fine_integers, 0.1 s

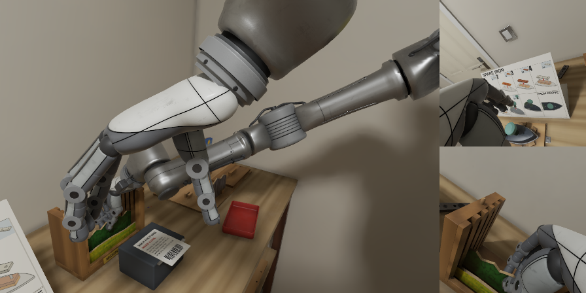R 808 -382 83, 4 9 -100, 84 -54 -1, 0, tips 18 45 133, 24 61 133, 6 60 131, -11 66 131. L 675 -17 370, 0 0 -100, -100 0 0, 104, tips 9 10 133, 25 -112 135, 6 -113 135, -11 -113 131. Base. Camera 662 222 534, -20 -92 -35, -98 18 9
80815,-38247,8281,-27052,-14796,-1174,0,1770,4491,13312,2426,6103,13333,591,5990,13116,-1118,6600,13125,67459,-1679,36980,-22220,22204,40,10370,877,990,13310,2490,-11247,13484,647,-11254,13532,-1137,-11319,13131,0,0,0

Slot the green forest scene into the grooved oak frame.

80833,-38209,7087,-27087,-14801,-1231,0,1959,5649,12856,2348,5554,13131,577,5548,12899,-1120,6585,13120,67446,-1706,36990,-22218,22205,60,10370,877,990,13310,2492,-11247,13485,647,-11254,13532,-1139,-11319,13131,-3,-4,-3
